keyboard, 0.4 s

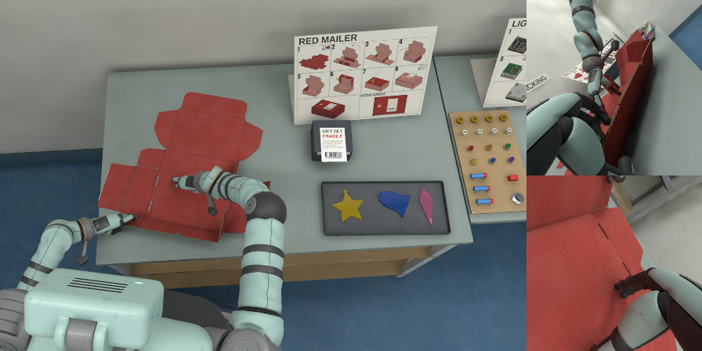R -211 1384 494, 3 98 22, -97 -2 22, 81, tips 12 -12 103, 19 91 104, 3 90 105. L -391 1362 369, 36 91 20, -80 41 -43, 29, tips 13 -10 91, 13 -68 91, 5 -37 62. Base. Camera 1395, 1 93 36, 100 -1 0

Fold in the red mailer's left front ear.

R> index -1 -2 0 L> d5 r11 w29 k1 e7 j1
